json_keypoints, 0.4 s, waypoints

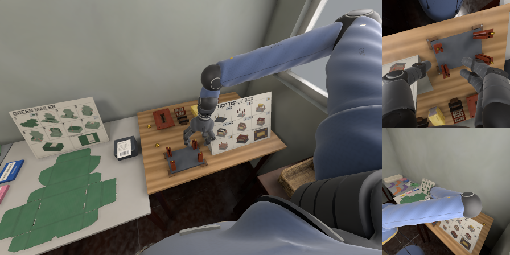R 539 -210 973, -1 15 -99, 32 94 13, 69, tips 0 -46 176, 15 45 178, -15 45 178. Base. Head -19 48. Camera 129 -34 1588, 63 -22 -75, -33 -94 0
{"arm": {"points": [540.2, -227.5, 1091.5, 524.6, -251.6, 966.8, 552.7, -168.4, 978.7], "thumb": [0.0, -46.2, 176.5], "index": [15.2, 45.0, 178.0], "middle": [-15.2, 45.0, 177.7]}, "base": [0.0, 0.0, 0.000], "head": [-0.337, 0.836]}

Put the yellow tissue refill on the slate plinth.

{"arm": {"points": [659.6, -199.3, 1093.2, 648.5, -231.3, 969.6, 665.5, -143.4, 978.0], "thumb": [0.0, -46.7, 176.5], "index": [15.2, 45.7, 178.0], "middle": [-15.2, 45.7, 177.7]}}
